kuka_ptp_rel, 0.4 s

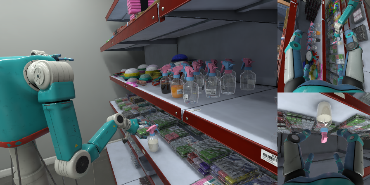R joints -9 4 -2 112 -20 -52 -17, 452 -368 175, 78 -31 -55, 62 51 59, 89, tips 0 -51 124, 51 0 123, 0 51 123, -51 0 123. L joints 48 23 0 126 -87 91 -122, 348 68 594, 3 -93 -36, -90 14 -42, 126, tips 0 73 123, 73 0 123, 0 -73 123, -73 0 123. Torso joints 629. Camera -343 -773 599, 87 44 -22, 43 -90 -11

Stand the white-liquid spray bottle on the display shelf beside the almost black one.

R: PTP_REL {A1 4.52, A2 1.23, A3 1.63, A4 -6.86, A5 0.97, A6 2.39, A7 0.79}
R: GRIP(81.5)
R: SET_thumb({thumb_x 0.0, thumb_y 2.6, thumb_z 0.2})
R: SET_index({index_x -3.7, index_y 0.0, index_z 0.0})
R: SET_middle({middle_x 0.0, middle_y -4.4, middle_z 0.0})
R: SET_ring({ring_x 3.5, ring_y 0.0, ring_z 0.0})
